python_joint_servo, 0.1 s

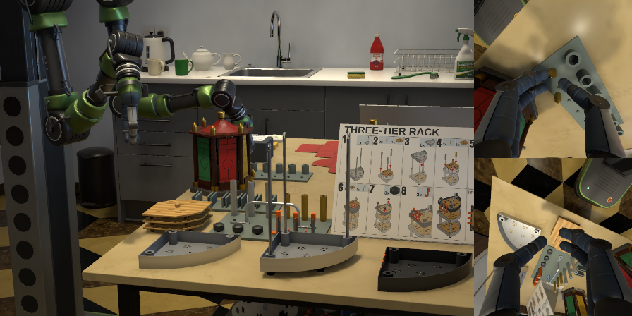R joints 22 2 136 -24 -104 -155, 404 -397 263, 0 0 -100, -49 87 0, 19, tips 0 -18 145, 12 18 147, -12 17 146. L joints 0 -2 104 -27 -78 -131, 484 266 59, -4 -5 -100, 65 75 -7, 16, tips 0 17 146, 12 -16 147, -12 -16 147. Torso joints 686. Base. Camera 1208 -2120 639, -29 93 -22, 96 29 -2
right.servo_j([0.381, 0.044, 2.378, -0.427, -1.816, -2.698])
right.gripper.move(0.019)
right.move_thumb(0.000, -0.018, 0.145)
right.move_index(0.012, 0.018, 0.147)
right.move_middle(-0.012, 0.017, 0.146)
left.servo_j([0.009, -0.038, 1.822, -0.470, -1.358, -2.293])
left.gripper.move(0.016)
left.move_thumb(0.000, 0.017, 0.146)
left.move_index(0.012, -0.016, 0.147)
left.move_middle(-0.012, -0.016, 0.147)
torso.move(0.686)
base.move(0.000, 0.000, 0.000)

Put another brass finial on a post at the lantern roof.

right.move_middle(-0.012, 0.018, 0.146)
left.servo_j([0.008, -0.040, 1.808, -0.472, -1.344, -2.285])
left.move_index(0.012, -0.015, 0.147)
left.move_middle(-0.012, -0.016, 0.146)
